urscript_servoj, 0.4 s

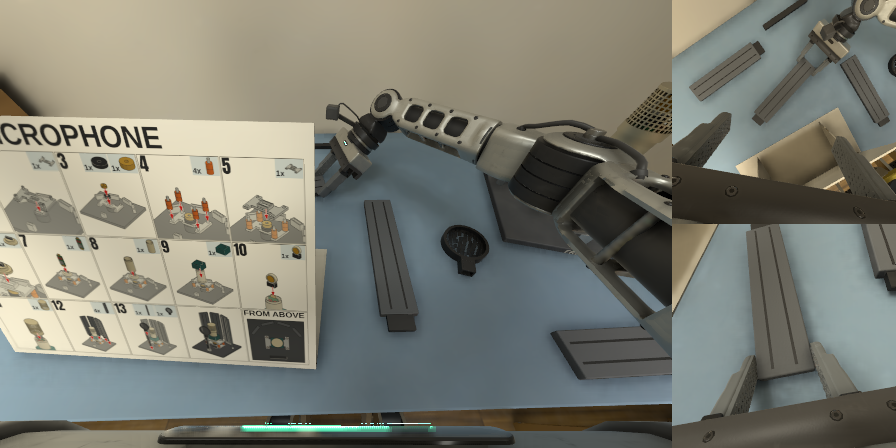R joints 79 14 -85 54 124 -69 -75, 533 37 16, -18 68 -71, 97 26 0, 57. L joints 135 37 -98 74 121 -103 -3, 464 197 361, 18 -18 -97, -71 -70 0, 110. Torso joints 290. Base. Head 0 50. Camera 117 0 358, 64 0 -77, 0 -100 0
servoj([1.3810, 0.2431, -1.4882, 0.9415, 2.1577, -1.2093, -1.3112]) # right
rq_move(123) # right
servoj([2.3574, 0.6507, -1.7109, 1.2845, 2.1174, -1.8010, -0.0609]) # left
rq_move(0) # left
set_torso([0.290])
set_base([0.000, 0.000, 0.0000])
set_head([0.0009, 0.8717])

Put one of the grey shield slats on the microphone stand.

servoj([1.3907, 0.2469, -1.4833, 0.9488, 2.1574, -1.2164, -1.3001]) # right
rq_move(142) # right
set_base([0.000, 0.000, 0.0002])
